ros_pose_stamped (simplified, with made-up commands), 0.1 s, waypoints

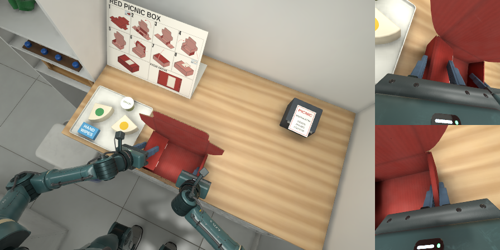R 472 -124 31, 64 -2 -77, 0 -100 2, 9. L 472 84 70, 67 -26 -69, 1 -93 37, 49. Base. Camera 317 -143 967, 31 14 -94, 41 -91 0
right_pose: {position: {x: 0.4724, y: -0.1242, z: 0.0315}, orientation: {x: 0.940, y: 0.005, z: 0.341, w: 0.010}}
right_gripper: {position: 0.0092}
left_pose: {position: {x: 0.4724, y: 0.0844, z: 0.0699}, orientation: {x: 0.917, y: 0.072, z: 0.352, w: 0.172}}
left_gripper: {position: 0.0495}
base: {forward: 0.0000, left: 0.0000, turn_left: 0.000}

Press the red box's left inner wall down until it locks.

right_pose: {position: {x: 0.4726, y: -0.1242, z: 0.0256}, orientation: {x: 0.941, y: 0.003, z: 0.339, w: 0.020}}
right_gripper: {position: 0.0063}
left_pose: {position: {x: 0.4730, y: 0.0842, z: 0.0651}, orientation: {x: 0.919, y: 0.068, z: 0.353, w: 0.162}}
left_gripper: {position: 0.0464}
base: {forward: 0.0001, left: -0.0003, turn_left: 0.001}
